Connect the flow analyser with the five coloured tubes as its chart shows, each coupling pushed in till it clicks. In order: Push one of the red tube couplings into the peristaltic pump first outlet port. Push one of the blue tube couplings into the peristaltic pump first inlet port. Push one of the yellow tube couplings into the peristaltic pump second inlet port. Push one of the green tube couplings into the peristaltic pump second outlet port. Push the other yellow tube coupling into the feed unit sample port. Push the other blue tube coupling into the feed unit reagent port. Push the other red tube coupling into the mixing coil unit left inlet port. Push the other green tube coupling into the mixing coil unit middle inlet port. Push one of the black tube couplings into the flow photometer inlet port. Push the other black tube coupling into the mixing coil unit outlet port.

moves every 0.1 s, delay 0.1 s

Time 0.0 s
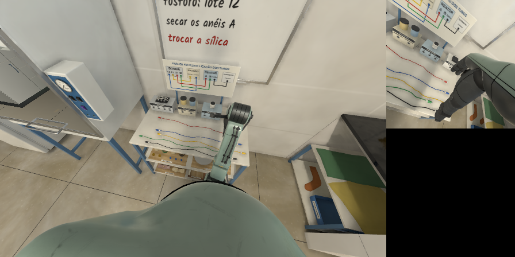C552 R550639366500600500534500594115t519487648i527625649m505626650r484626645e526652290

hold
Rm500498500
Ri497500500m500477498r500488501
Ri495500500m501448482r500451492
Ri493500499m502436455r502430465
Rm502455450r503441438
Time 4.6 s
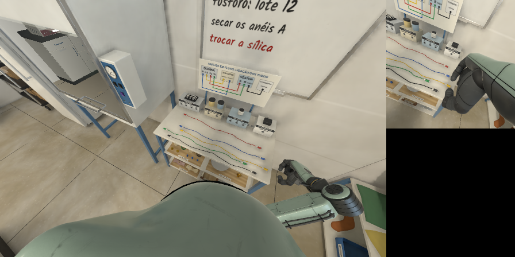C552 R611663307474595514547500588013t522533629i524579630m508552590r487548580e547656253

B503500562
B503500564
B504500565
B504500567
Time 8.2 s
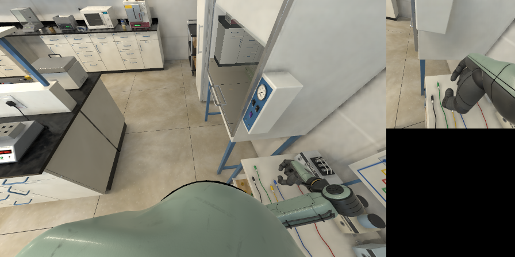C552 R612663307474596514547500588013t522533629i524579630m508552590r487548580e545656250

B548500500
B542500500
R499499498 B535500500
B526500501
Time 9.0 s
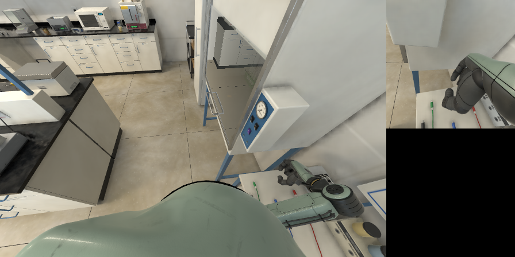C552 R612663307474596514547500588013t522533629i524579630m508552590r487548580e546656253

B500500484
B501500478
B502500472
B502500467
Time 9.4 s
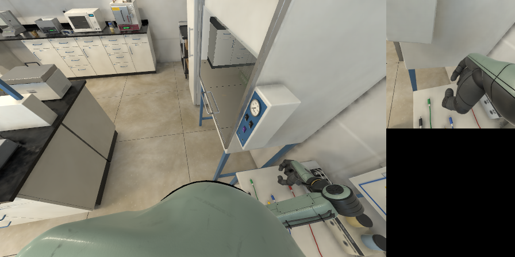C552 R612662307474596514547500588013t522533629i524579630m508552590r487548580e546656254

R500500499500501500500 B502500462
B502500456
R500500499 B503500451
B503500447
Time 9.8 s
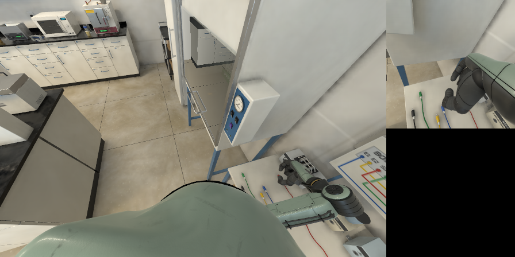C552 R612663307474596514548500588013t522533629i524579630m508552590r487548580e546656254

B504500444
B504500441
B504500438
B504500435
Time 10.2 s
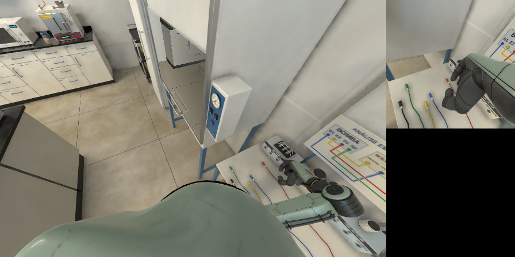C552 R612663307474596514548500588013t522533629i524579630m508552590r487548580e545656254

B504500434
B504500434
B504500433
R500499500 B504500433
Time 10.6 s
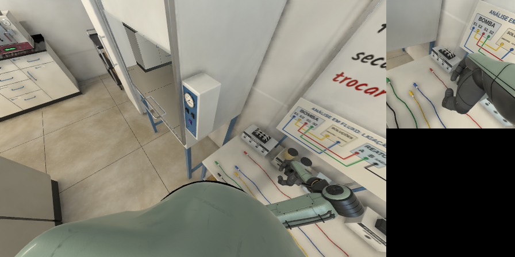C552 R612663307474595514548500588013t522533629i524579630m508552590r487548580e545656254

B504500434
B504500436
R500500500 B504500437
B504500440
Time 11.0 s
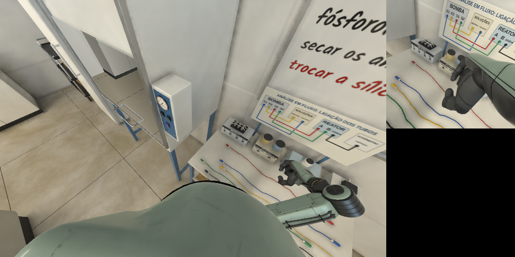C552 R612662307474595514548500588013t522533629i524579630m508552590r487548580e546656254

B503500443
B503500447
B503500451
B503500456
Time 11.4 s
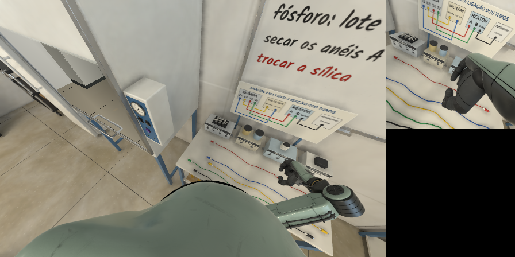C552 R612662307474595514548500588013t522533629i524579630m508552590r487548580e546656254

B503500462
B502500467
R499500501 B502500472
B502500478
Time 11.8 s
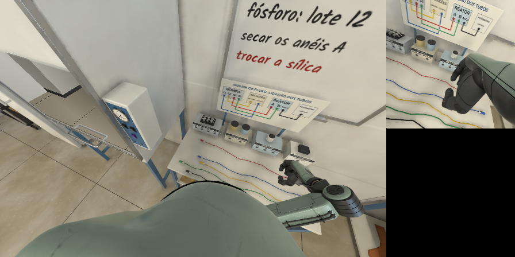C552 R612662307474595514548500588013t522533629i524579630m508552590r487548580e546656254

B501500484
R499500501 B500500490
hold
R500500500
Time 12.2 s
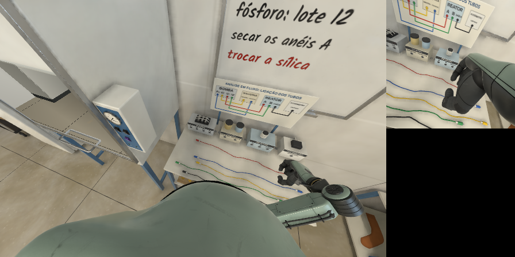C552 R612662307474595514548500588013t522533629i524579630m508552590r487548580e546656254

hold
hold
hold
R500504500e500504500
R500509500e500510500
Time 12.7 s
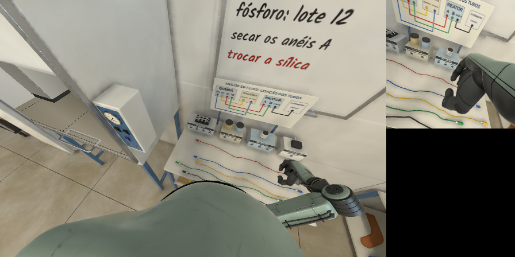C552 R612663307474596514548500588013t522533629i524579630m508552590r487548580e546656254

R499515500e500516500
R500520500e499520500
R500525500e498521499
R500524500e498521499
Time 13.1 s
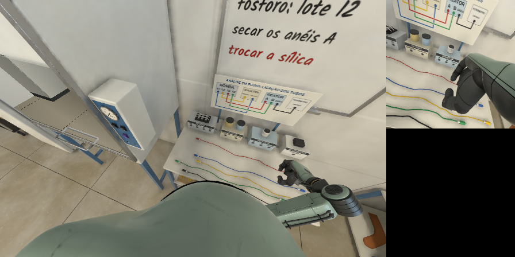C552 R612663307474596514548500588013t522533629i524579630m508552590r487548580e546655253

R500523500e499521500
R500521499e500521500
R500520500e500521500
R500520500e500520500
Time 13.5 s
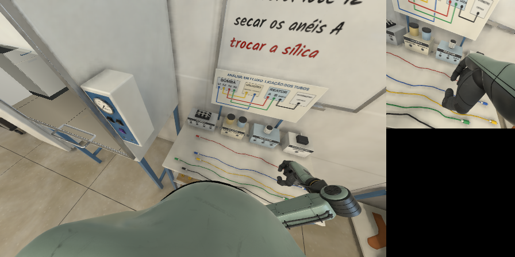C552 R612664307474596514548500588013t522533629i524579630m508552590r487548580e545655253

R500520500e500520500
R500520500e500520500
R500519500e500520500
R500518500e501520500
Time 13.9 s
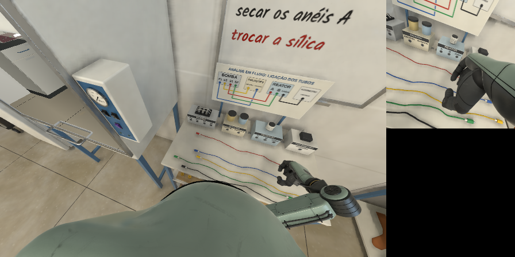C552 R612664307474596514548500588013t522533629i524579630m508552590r487548580e545655253

R500519500e500520500
R500520500e500520500
R500520500e500520500
R499517500e501520500
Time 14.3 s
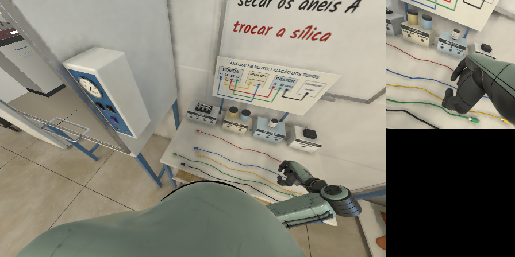C552 R612664307474596514548500588013t522533629i524579630m508552590r487548580e545655253

R499512500e503518501
R500506500
hold
hold
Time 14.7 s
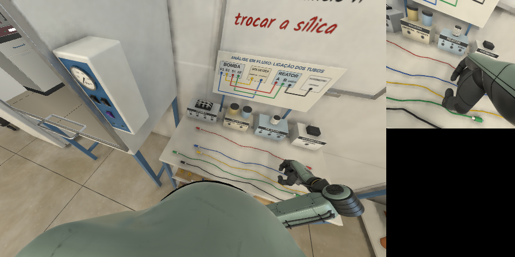C552 R612662307474596514548500588013t522533629i524579630m508552590r487548580e546656253

hold
hold
R486502513t500501500
R471504526
R464506531
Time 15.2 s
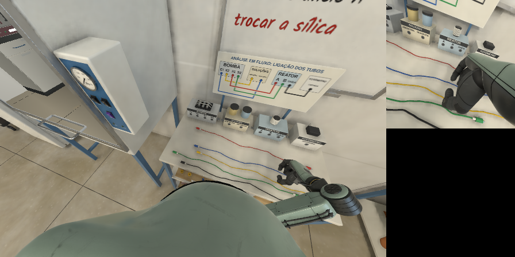C552 R609663309474595514548500588013t522533629i524579630m508552590r487548580e544656254

R462506531
R463505532
R464505532
R463505532
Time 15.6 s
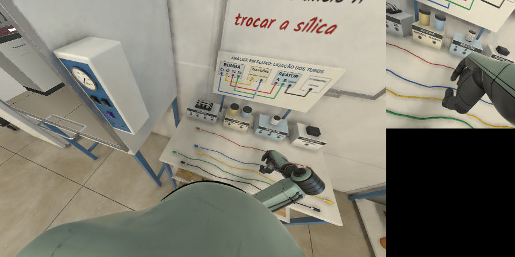C552 R593665323474596514548500588012t522534629i524579630m508552590r487548580e533660257

R462506532
R463506531
R464505531
R464505532
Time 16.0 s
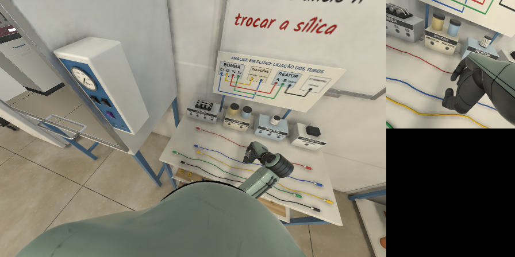C552 R576668337474596514548500588012t522534629i524579630m508552590r487548580e524662258

R463506532
R463506532
R463505532
R463505532
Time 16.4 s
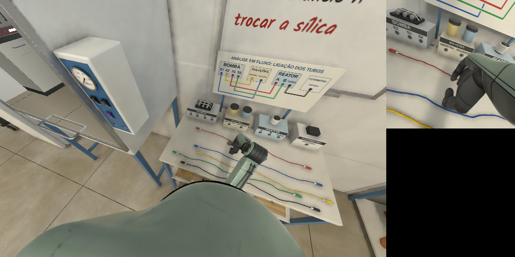C552 R560670352474596514548500588012t522534629i524579630m508552590r487548580e518662259

R463506532
R463505532
R464505532
R464505532501501500500
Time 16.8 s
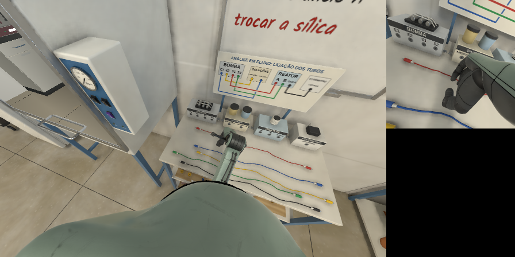C552 R543673366474596513548500588012t522534629i524579630m508552590r487548580e515662263

R464506532
R463506531
R464507532
R465509531
